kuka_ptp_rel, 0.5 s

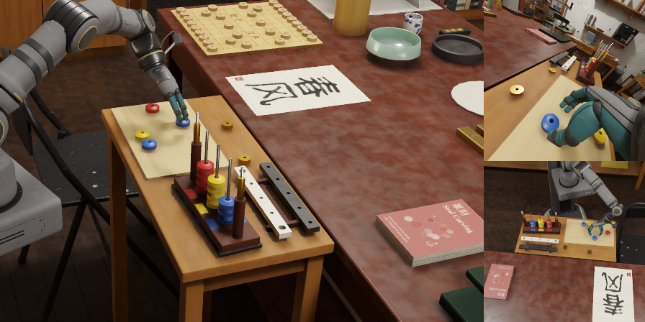R joints -3 55 27 67 121 -89 -21, 571 39 46, 29 -14 -95, -40 -91 1, 44, tips 12 11 104, 20 68 105, 5 68 105. Torso joints 461. Base. Camera -472 -1236 944, 60 60 -53, 74 -67 6

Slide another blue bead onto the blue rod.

PTP_REL {A1 -0.14, A2 2.38, A3 -0.41, A4 -1.74, A5 -0.49, A6 1.09, A7 0.12}
GRIP(43.7)
